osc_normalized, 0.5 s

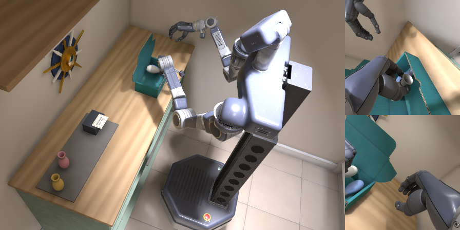R 473 -474 176, 41 9 -91, 89 18 42, 24, tips 15 27 124, 21 66 125, 4 66 126, -12 67 122, -28 69 109. L 475 -282 79, 31 -10 -95, 0 99 -10, 8, tips 17 -29 124, 17 -60 125, 7 -45 63, -10 -43 56, -22 -42 51. Base. Camera 192 903 1234, 8 -62 -78, -94 -31 14

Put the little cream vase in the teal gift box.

[0.000, 0.000, 0.000, 0.000, 0.000, 0.000, 0.50, 0.000, 0.000, 0.000, 0.000, 0.000, 0.000, 0.000, 0.000, 0.000, 0.000, 0.000, 0.000, 0.000, 0.000, 0.000, 0.035, -0.005, -0.261, 0.000, 0.000, 0.000, 1.00, 0.000, 0.000, 0.000, 0.000, 0.000, 0.000, 0.000, 0.000, 0.000, 0.000, 0.000, 0.000, 0.000, 0.000, 0.000, 0.000, 0.000, 0.000]
